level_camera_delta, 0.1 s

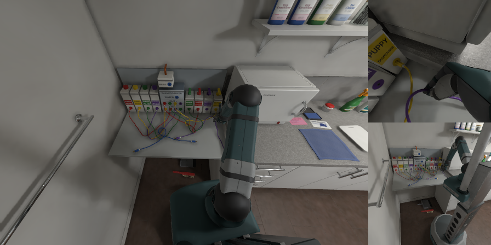R 253 759 675, -50 70 51, 84 54 9, 0, tips 8 47 122, 18 42 122, 6 45 63. Base. Head -10 49. Camera 1660, 0 76 65, 100 0 0

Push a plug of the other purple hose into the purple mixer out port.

R499499504494513508501t510523489i503483490m500499500 B500500500
